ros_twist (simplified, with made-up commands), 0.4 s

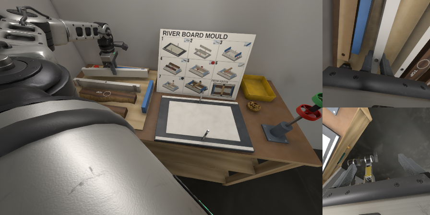R 371 -281 261, 0 0 -100, 0 -100 0, 110. L 326 663 64, -1 0 -100, -73 -68 0, 19. Base. Head 45 52. Camera 93 54 488, 43 44 -79, 71 -70 0

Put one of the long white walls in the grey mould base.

right_twist: {linear: {x: 0.000, y: 0.000, z: 0.000}, angular: {x: 0.00, y: 0.00, z: 0.00}}
right_gripper: {position: 0.110}
left_twist: {linear: {x: 0.004, y: -0.087, z: 0.200}, angular: {x: -0.01, y: -0.02, z: -0.02}}
left_gripper: {position: 0.000}
cmd_vel: {linear: {x: 0.000, y: 0.000}, angular: {z: 0.000}}
head: {pan: 0.00, tilt: 0.00}
